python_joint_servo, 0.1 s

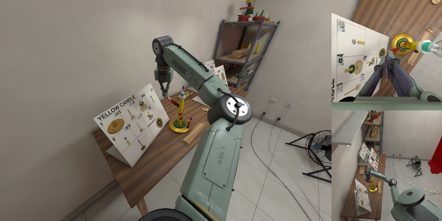R joints 39 108 -70 76 95 -107 -123, 816 4 1044, 18 -3 -98, -29 -96 -3, 2. Torso joints 596. Base. Camera 243 0 1341, 81 0 -59, 0 -100 0
arm.servo_j([0.683, 1.880, -1.214, 1.330, 1.660, -1.861, -2.143])
arm.gripper.move(0.002)
torso.move(0.596)
base.move(0.000, 0.000, 0.000)

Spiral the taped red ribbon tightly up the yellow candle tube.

arm.servo_j([0.730, 1.873, -1.217, 1.418, 1.708, -1.850, -2.260])
arm.gripper.move(0.005)
